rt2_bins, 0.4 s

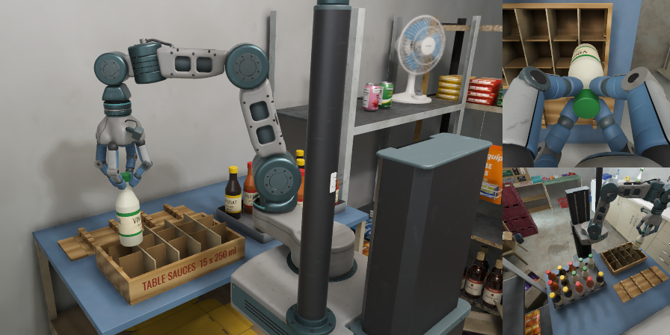R 433 293 266, 0 0 -100, 70 72 0, 19, tips 0 -19 155, 19 0 155, 0 19 156, -19 0 156. Base. Camera -469 641 613, 73 -60 -32, -63 -78 1

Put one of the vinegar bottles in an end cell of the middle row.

0 127 138 128 128 128 128 249 128 128 128 128 128 128 128 128 128 128 128 128 128 128 128
